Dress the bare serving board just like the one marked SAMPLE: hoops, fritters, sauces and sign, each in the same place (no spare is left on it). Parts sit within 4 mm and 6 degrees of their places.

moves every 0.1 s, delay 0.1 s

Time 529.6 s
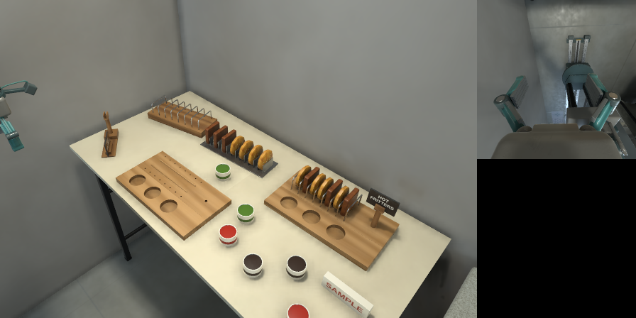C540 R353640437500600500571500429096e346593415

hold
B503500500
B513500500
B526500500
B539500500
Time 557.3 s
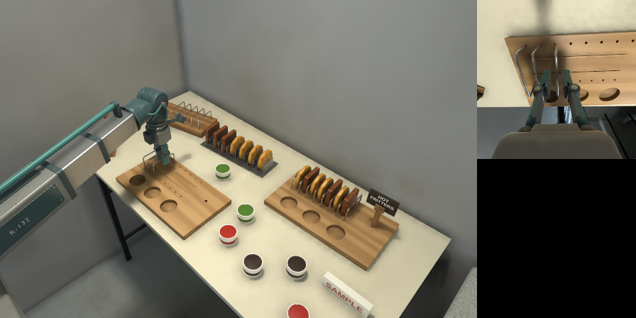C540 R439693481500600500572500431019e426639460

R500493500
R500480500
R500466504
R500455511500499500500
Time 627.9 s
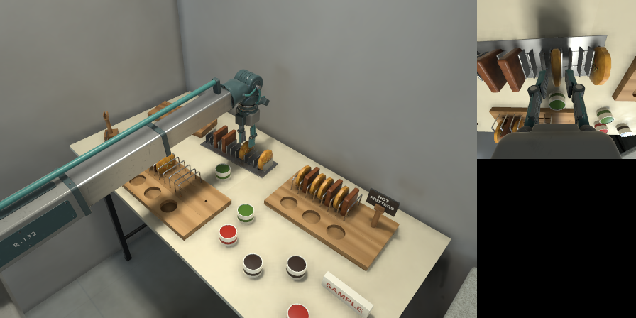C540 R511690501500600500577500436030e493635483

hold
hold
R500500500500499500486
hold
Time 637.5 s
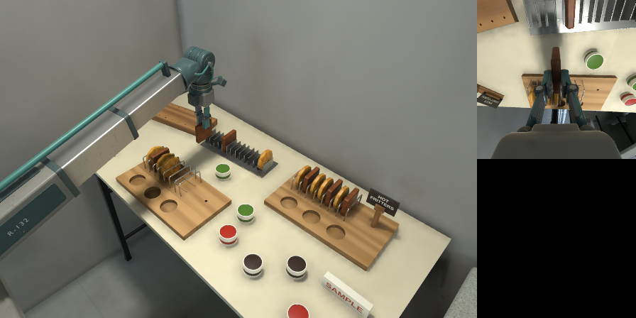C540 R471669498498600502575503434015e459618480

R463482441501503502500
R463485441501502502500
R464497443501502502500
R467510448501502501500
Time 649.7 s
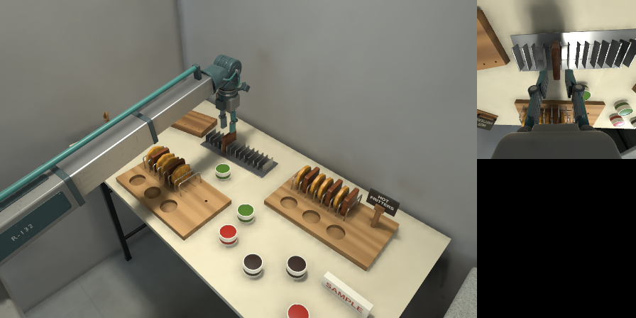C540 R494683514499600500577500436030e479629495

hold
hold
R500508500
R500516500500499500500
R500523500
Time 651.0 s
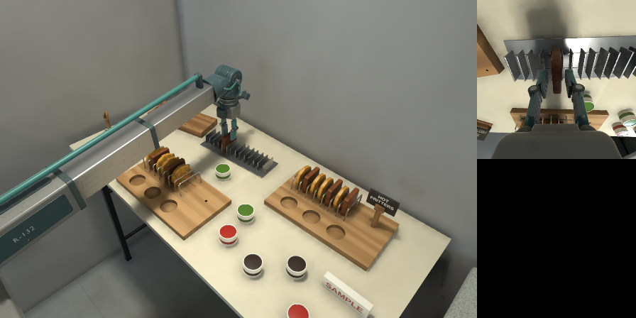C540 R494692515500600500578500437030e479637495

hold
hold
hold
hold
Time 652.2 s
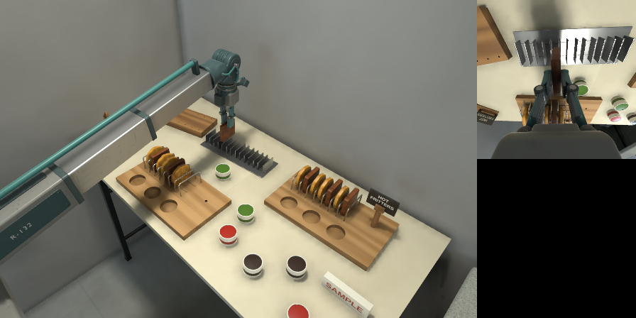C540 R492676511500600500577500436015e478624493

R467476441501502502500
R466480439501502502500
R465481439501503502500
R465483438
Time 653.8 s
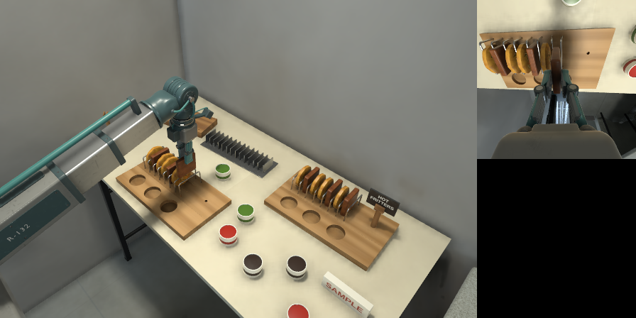C540 R462672459495600505572506431015e448621438

hold
R500506499
R500513499
R500519499
R500523500
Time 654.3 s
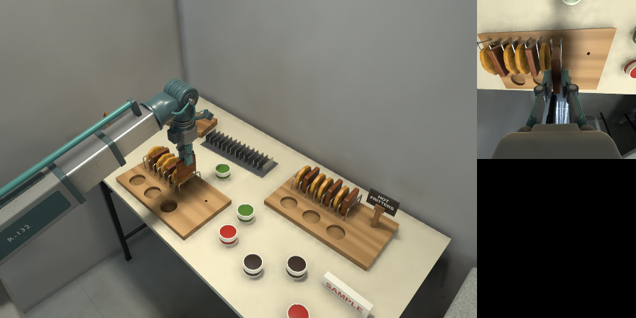C540 R462675458495600504572506431015e448622438

R500527500
R500533500
R500532500
R500525500
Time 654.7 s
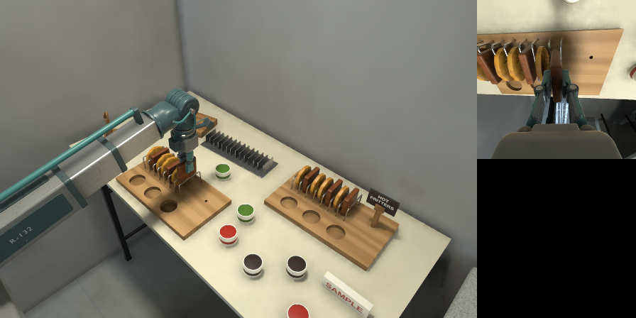C540 R462683458496600504572506431016e448629438

R500515500
R500507500
hold
hold
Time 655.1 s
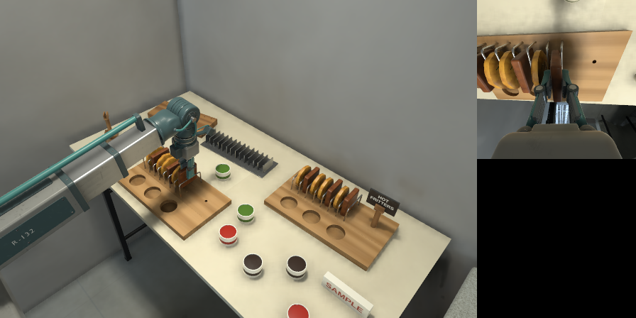C540 R462688458495600504572506431015e448634438

hold
R500500500500500500504
hold
R500498500
R500487500
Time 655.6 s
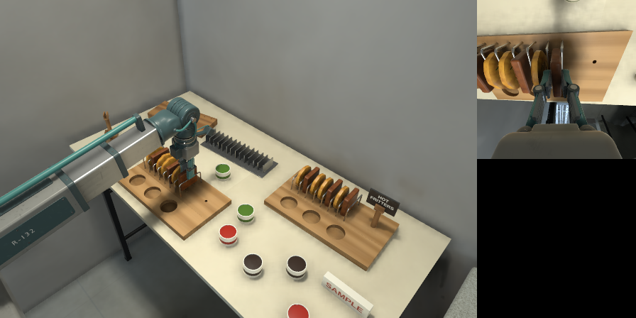C540 R462688458495600504572506431019e448634438

R501475500
R504464503
R511463507499500499540
R524477517499500499540
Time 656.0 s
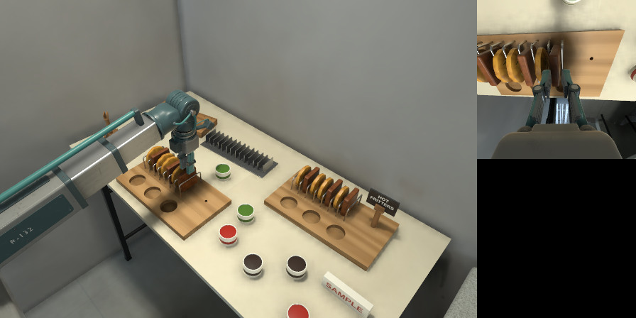C540 R463681459496600504572506431021e448630438

R538495526498500498540
R548512532498500498536
R552522535497500498500
R551528535498500497500
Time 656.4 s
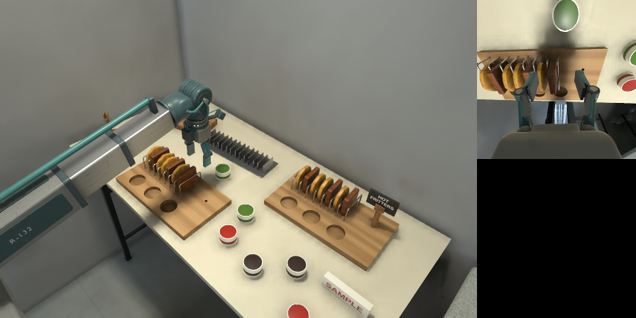C540 R474679466497600503572504431070e456625445

R548533533498500497500
R537534525
R526532517
R513522508
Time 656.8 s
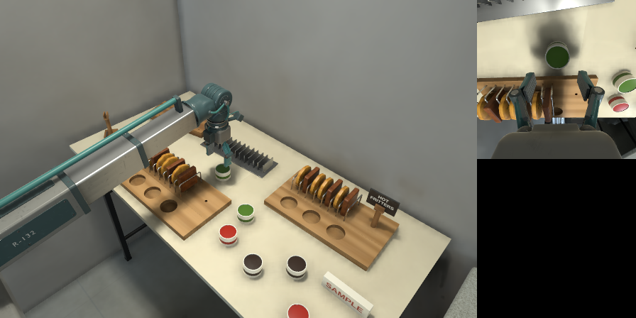C540 R488688475499600500572501431072e469633457

R506513504
hold
hold
hold
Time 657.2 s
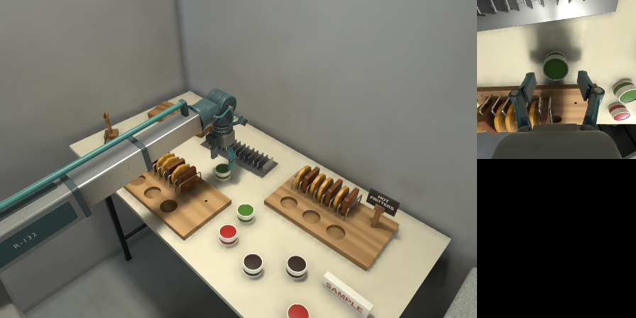C540 R490693477500600500572500431072e472638459

hold
R499510500
R498520500
R498528500
R498529501
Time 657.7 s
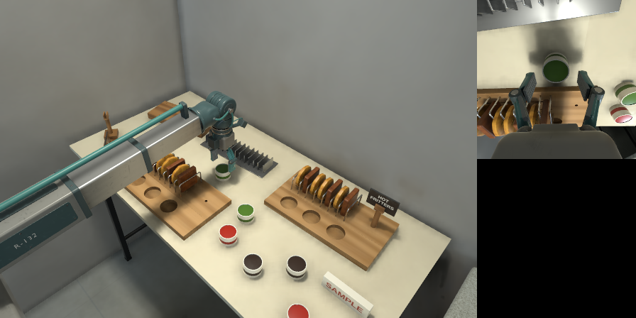C540 R490696477500600500572500431072e472640459

R499523500
R500514500
R500507500
hold
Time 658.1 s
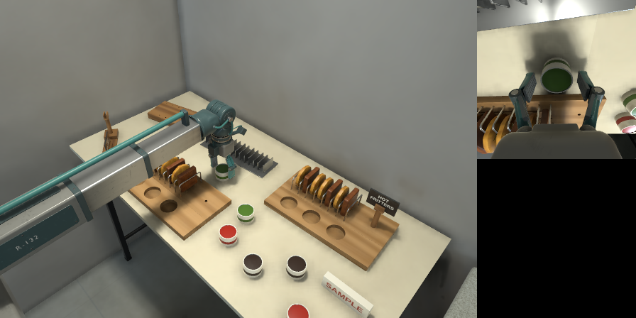C540 R489703477500600500572500431072e472646459

hold
R500501500500500500474
R500500500
hold
hold
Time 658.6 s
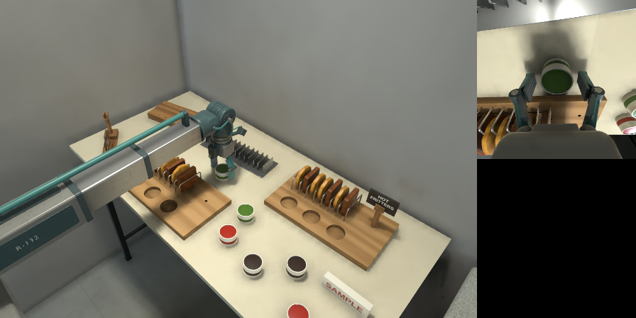C540 R489703477500600500572500431072e472647459

hold
hold
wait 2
R500494500
R500484500
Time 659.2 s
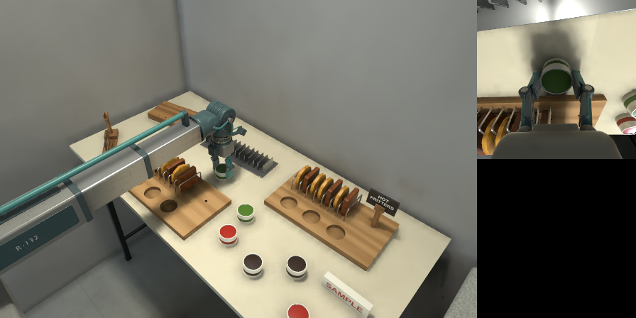C540 R489703477500600500572500431052e472647459

R498468499
R496453498
R489441496
R481436492
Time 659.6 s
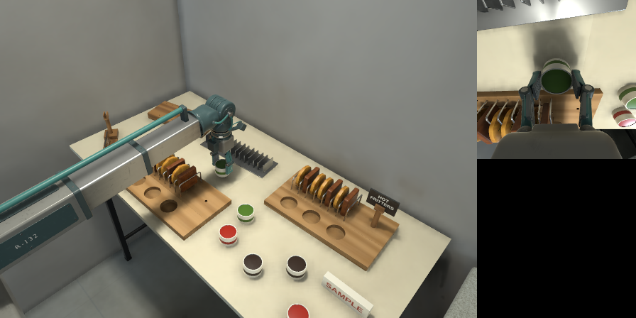C540 R489696477500600500572500431052e471641459

R468443486
R454457480
R443473475
R435486473
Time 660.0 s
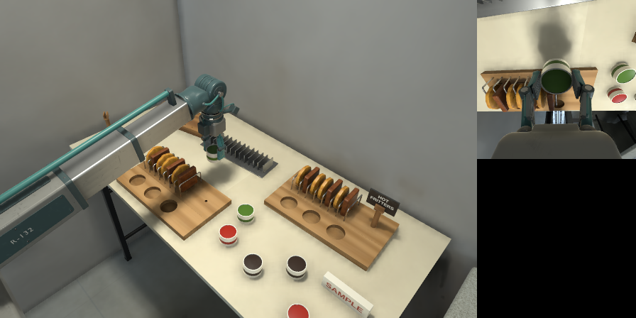C540 R481678473500600501572500431052e464625455

R432494472
R431499471
R431500471
R431500471
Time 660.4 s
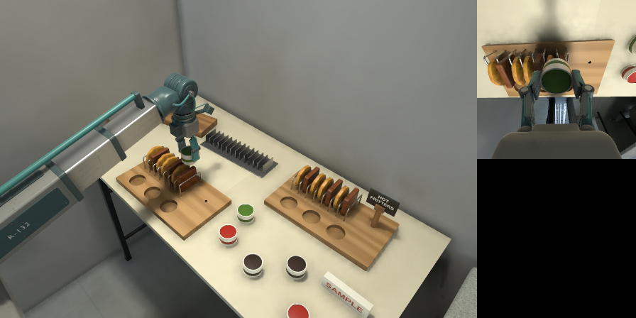C540 R461675465500600500572500431052e445623446

R434506472
R441518475
R453534480
R469548487
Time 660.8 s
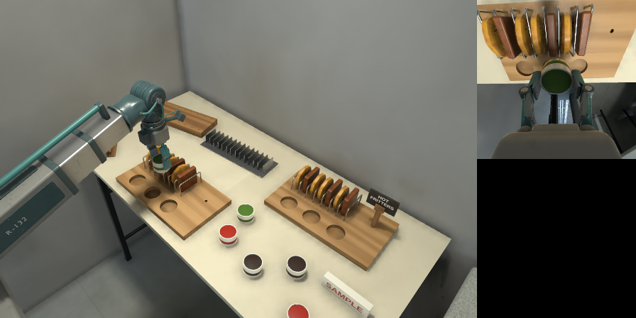C540 R441676457501600501572500431052e426625437

R483550493
R492544496
R497531498
hold
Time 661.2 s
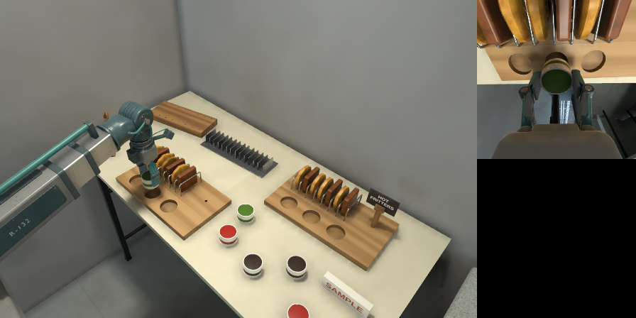C540 R433691454500600500572500431052e419637433

hold
R500502500
hold
hold
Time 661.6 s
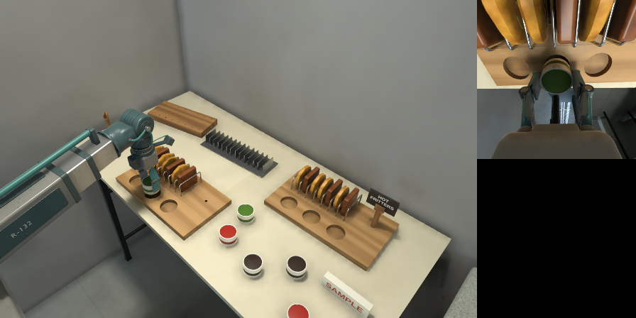C540 R433695453500600500572500431052e418640433

R500505499
R499510499
R499513499
R499513500
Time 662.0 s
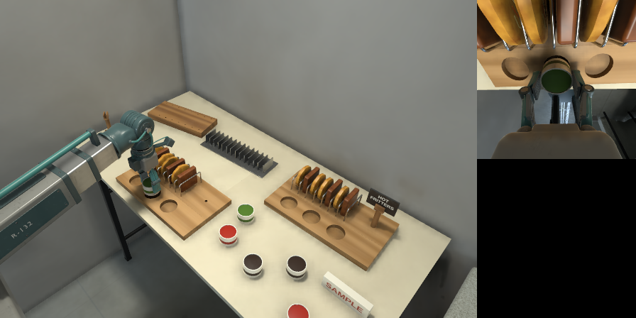C540 R432697453500600500572500431052e418641433

R500512500
R500513500
R500510500
hold
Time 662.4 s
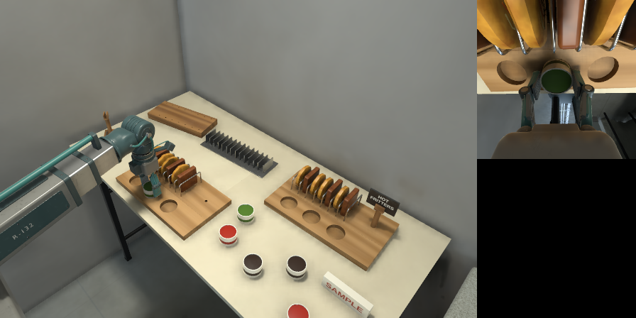C540 R432701453500600500572500431052e418645433

R500502500
hold
hold
R500501500500500500511
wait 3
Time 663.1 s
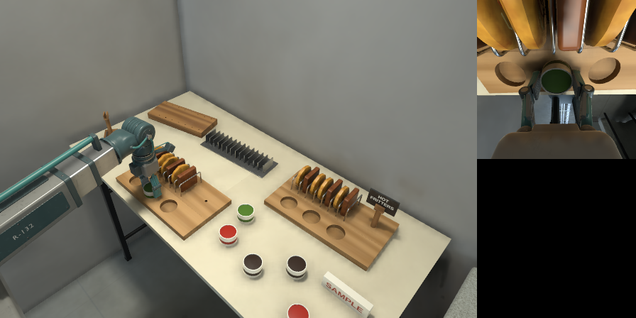C540 R432702453500600500572500431052e418646433

hold
hold
R500493500
R500480500
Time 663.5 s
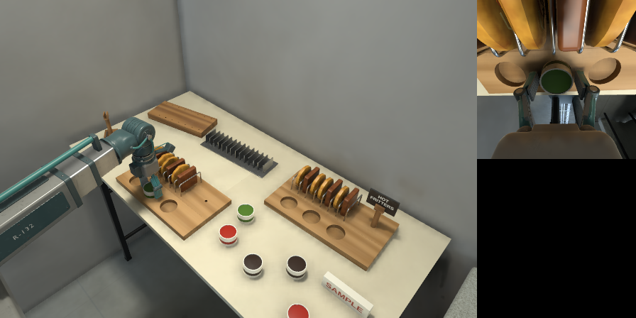C540 R432702453500600500572500431063e418646433

R502465499
R505452496
R515453488500500500509
R529464475
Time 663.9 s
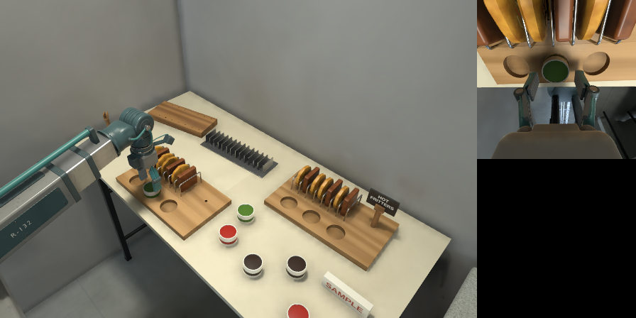C540 R433692453500600500572500431063e418639432

R542478463
R551490456
R555497453
R556500453
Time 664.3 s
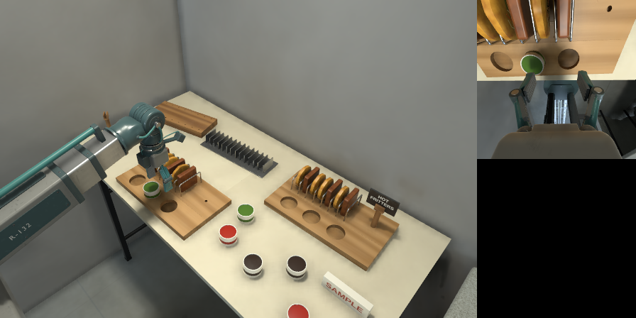C540 R445684442500600501572501431072e427632425

R557502452
R557502452
R557502452
R557502452
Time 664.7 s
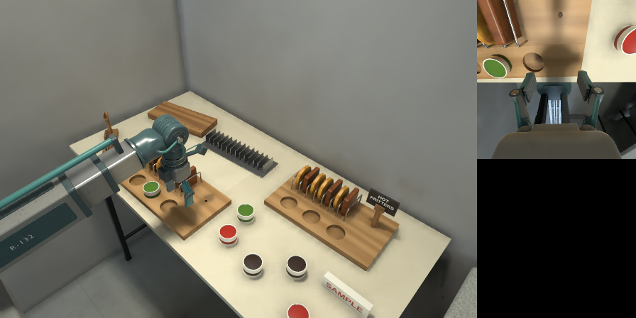C540 R462685428500600501572501431072e441632413

R557502452
R557502452
R556502452
R556502451
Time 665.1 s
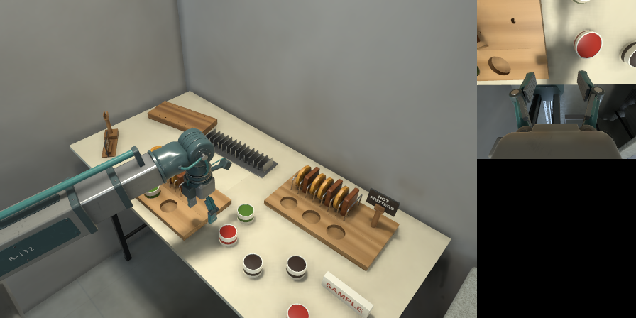C540 R480685413500600501572501431072e456632402

R556502451
R557502451
R556504452
R556506453
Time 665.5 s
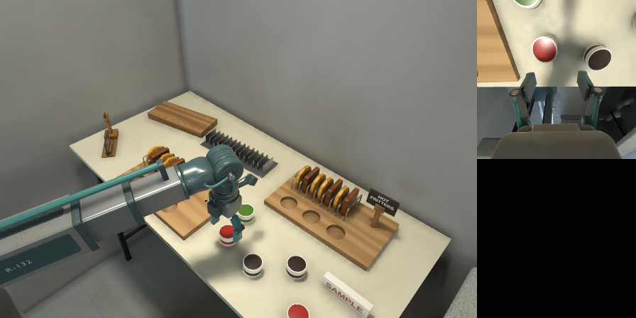C540 R497686398500600501572501431072e472633390

R549512459
R537519469
R522521481
R511516490
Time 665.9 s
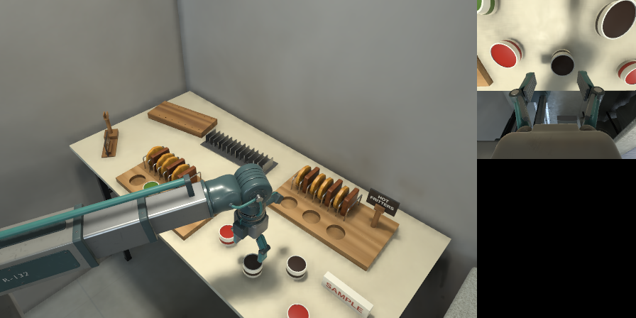C540 R511690386500600501572501431072e486635379

hold
hold
hold
hold
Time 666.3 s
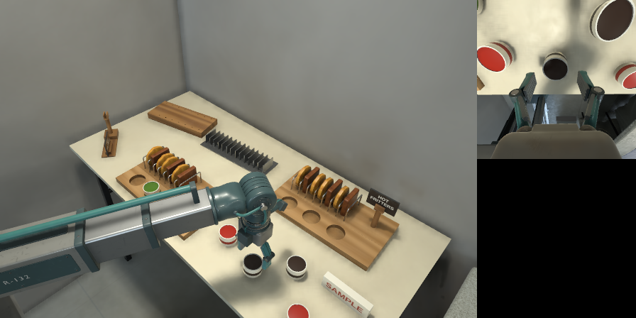C540 R513693384500600500572500431072e489638377

R498510501
R497521501
R497529501
R498529500
R499522500
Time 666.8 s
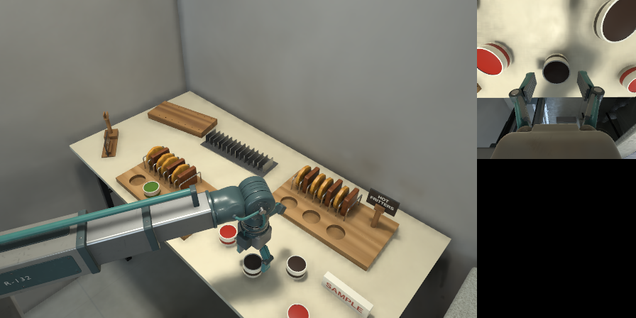C540 R512697385500600500572500431072e488642378

R500514500
hold
hold
R500501500
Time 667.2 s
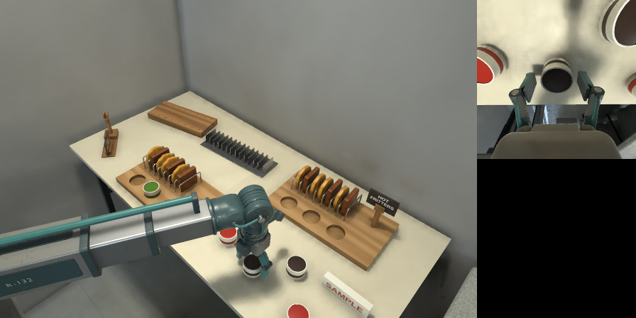C540 R512703385500600500572500431072e488647378

R500500500500500500475
hold
hold
hold
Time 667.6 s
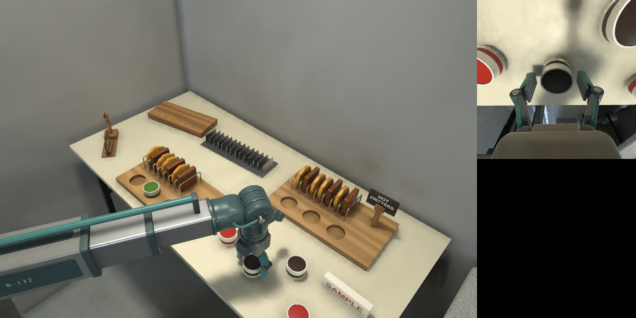C540 R512703385500600500572500431067e488647378

hold
hold
R499498500
R499489501500500500494
R496477503
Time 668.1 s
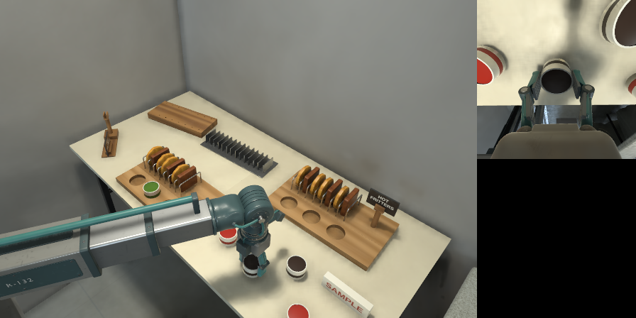C540 R512703385500600500572500431052e488647378

R485466512
R472461523
R457467535
R448477543
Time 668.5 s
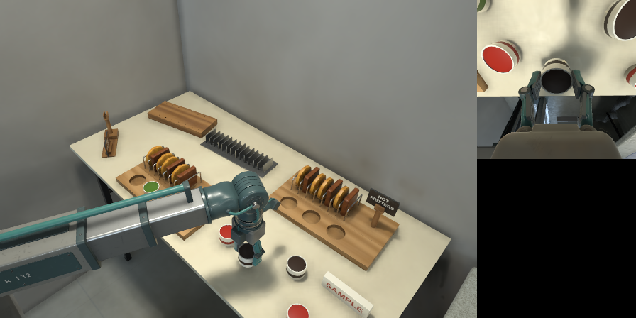C540 R507694389500600500572500431052e485640380

R442488548
R440494550
R439498551
R438500551
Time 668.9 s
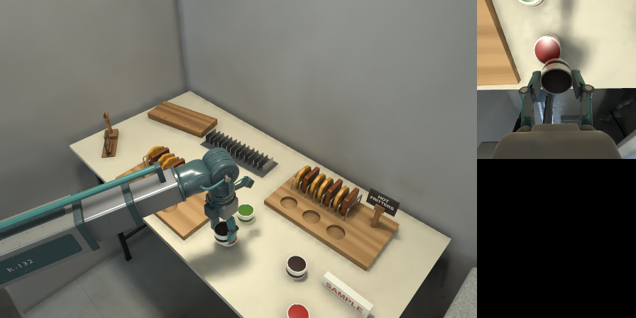C540 R490689403501600500572500431052e469635391

R438501551
R438501550
R439502550
R439504550
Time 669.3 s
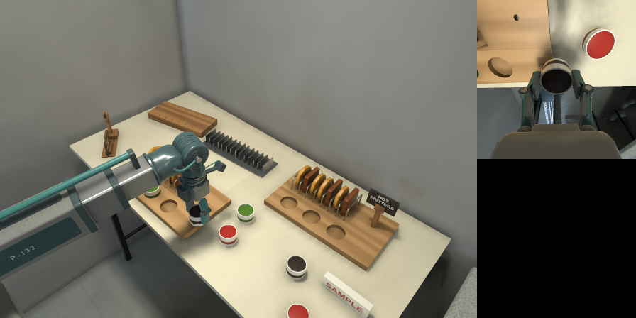C540 R471689419501600500572499431052e453636404

R441507549
R445510546
R456513536
R469515526
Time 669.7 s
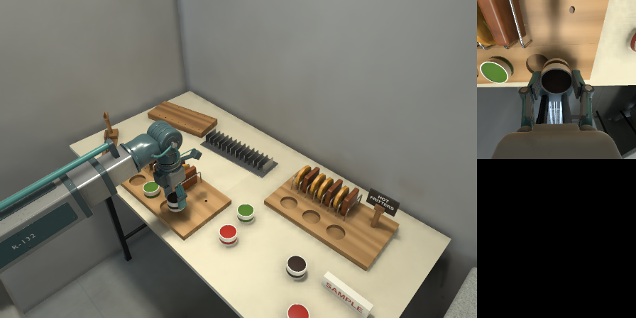C540 R454692434501600500572499431052e437637415

R483512514
R492507507
hold
hold
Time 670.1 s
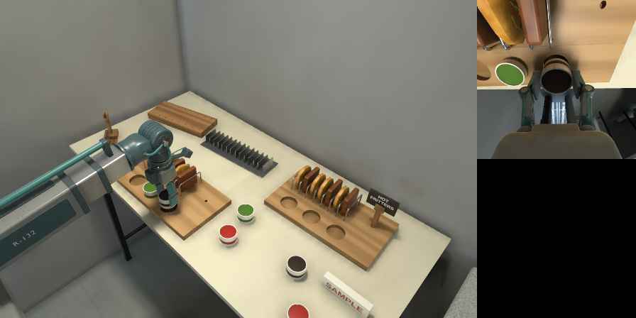C540 R448695439500600500572500431052e431640420

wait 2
R500505500
R500509500
R500512500
R500512500
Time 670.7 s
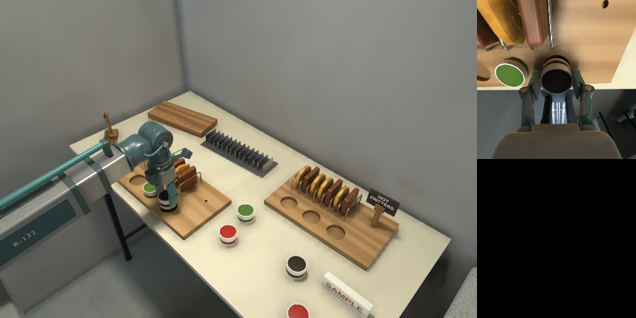C540 R448696439500600500572500431052e431642420

R500513500
R500513500
R500511500
hold
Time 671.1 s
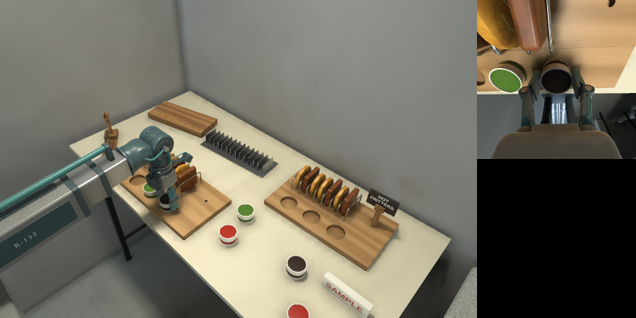C540 R448700439500600500572500431052e431645420

hold
hold
R500502500500500500510
hold
hold
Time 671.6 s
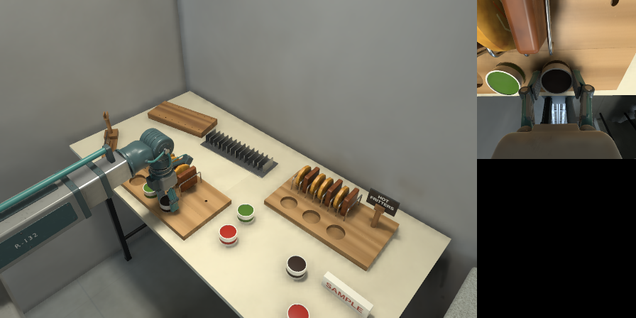C540 R448702439500600500572500431052e431646420

hold
R500497500
R500485500
R501470499500500500510
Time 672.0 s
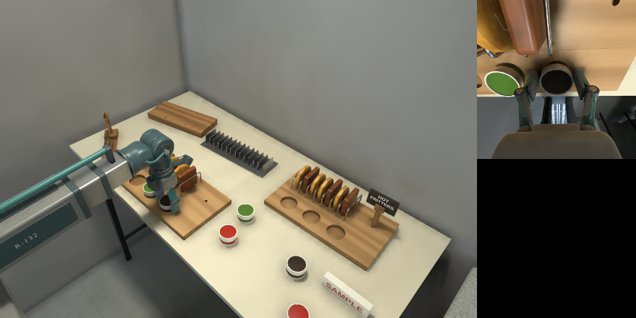C540 R448702439500600500572500431062e430646420

R505455495
R511449488
R525458475
R538472462
